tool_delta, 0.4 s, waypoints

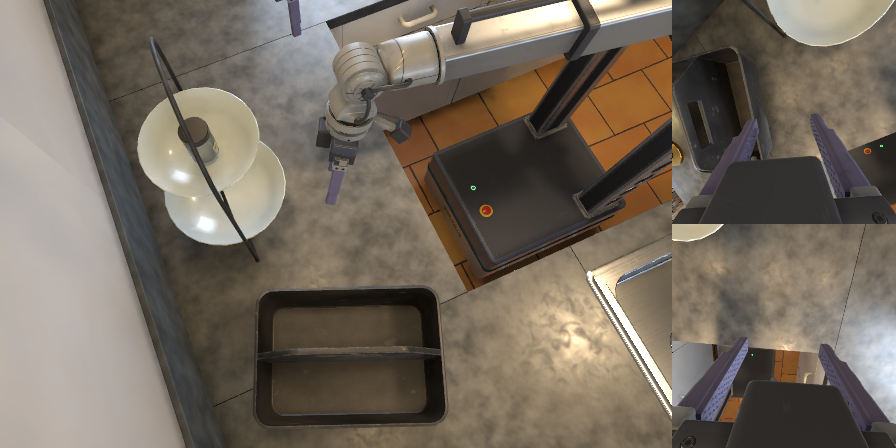R -103 823 706, 0 100 0, -40 0 92, 80. L -14 813 345, -16 96 -24, 6 25 97, 59. Camera 1124, -1 95 31, 100 1 0

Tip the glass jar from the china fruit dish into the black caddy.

R500500500500500500500 L551540475519519544500
